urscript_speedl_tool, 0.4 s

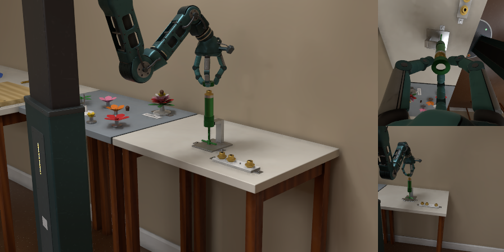R 65 420 2004, 0 100 0, -93 0 -37, 35, tips 0 -26 152, 22 13 153, -23 14 152. Base. Camera 663, 0 28 96, 100 1 0

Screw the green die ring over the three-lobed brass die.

speedl(in_tool([0.000, 0.001, 0.004, 0.00, 0.00, 0.00]), a=5)
rq_move(220)
set_thumb([0.000, 0.000, 0.000])
set_index([0.000, 0.000, 0.000])
set_middle([0.000, 0.000, 0.000])
set_base([0.000, 0.000, 0.000])
